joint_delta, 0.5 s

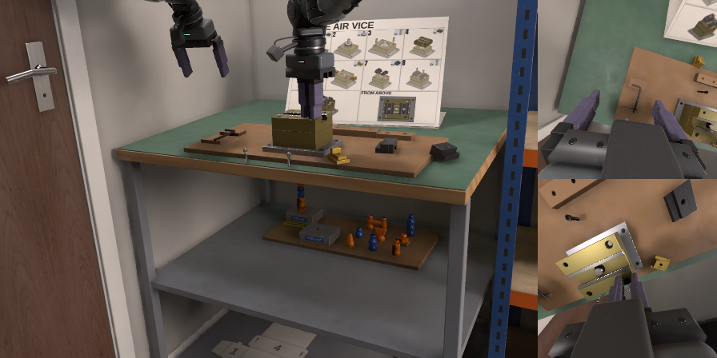R joints -12 15 -49 96 -2 -77 66, 208 -40 105, 0 0 -100, -23 -97 0, 15. L joints -43 9 -2 120 1 -55 14, 257 270 181, 37 4 -93, 11 -99 0, 94. Torso joints 713. Base. Camera -798 -549 341, 80 50 -32, 51 -86 -6

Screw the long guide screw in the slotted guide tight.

R579534463482205522203500 L501500500498500501500500 T501 B500500500
